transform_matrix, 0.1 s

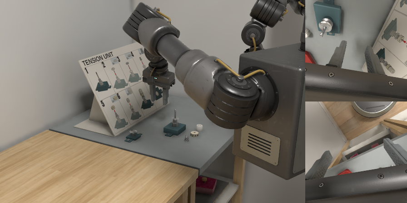R 306 -124 191, -10 -10 -99, -10 99 -9, 110. L 649 15 112, 18 -19 -97, 92 37 10, 40. Camera -559 951 637, 76 -57 -33, -60 -80 1
right matrix: -0.990 -0.100 -0.102 0.306 -0.089 0.991 -0.104 -0.124 0.111 -0.093 -0.989 0.191; gripper: 0.110
left matrix: -0.339 0.923 0.183 0.649 0.910 0.371 -0.187 0.015 -0.240 0.103 -0.965 0.112; gripper: 0.040

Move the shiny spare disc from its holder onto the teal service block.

right matrix: -0.990 -0.100 -0.102 0.306 -0.089 0.991 -0.104 -0.124 0.112 -0.094 -0.989 0.191
left matrix: -0.376 0.919 0.121 0.643 0.914 0.389 -0.113 0.067 -0.151 0.069 -0.986 0.092
